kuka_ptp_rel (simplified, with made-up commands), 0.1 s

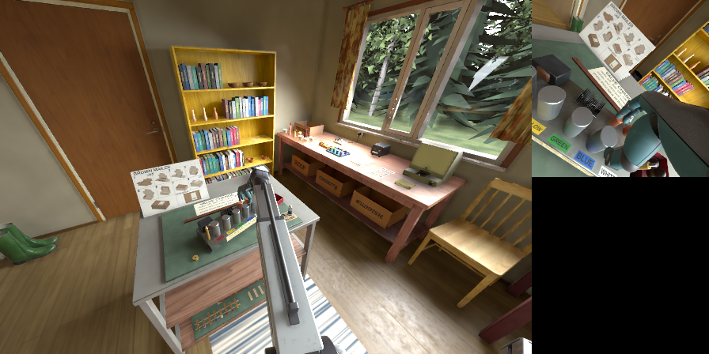R joints 30 97 160 22 -67 -38, 709 -293 173, 0 0 -100, 100 9 0, 53, tips 15 13 122, 24 81 123, 6 82 123, -9 32 78, -19 32 70. Torso joints 588. Base. Camera 24 114 797, 67 -54 -51, -63 -78 0

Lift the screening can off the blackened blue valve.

PTP_REL {A1 0.01, A2 -0.48, A3 -1.2, A4 0.08, A5 0.44, A6 -0.20}
